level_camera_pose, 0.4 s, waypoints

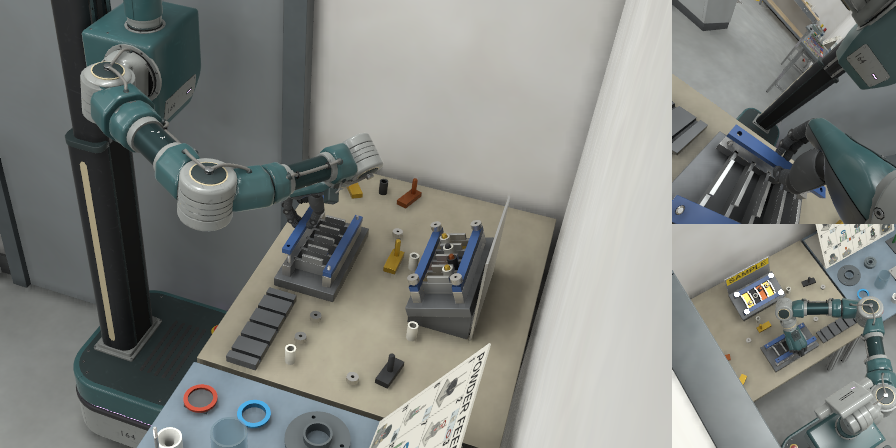R -12 1073 1341, 0 100 7, -94 -3 35, 13, tips 14 34 124, 23 61 125, 6 61 125, -10 43 56, -22 41 51. Base. Camera 1170, 3 63 78, 100 -5 0
R497768585500600507406497535013t500500500i500500500m500500500r500500500l500500500 B500500500

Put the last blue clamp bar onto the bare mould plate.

R497770585500600507407498536000t501521492i499490497m499488494l501499501
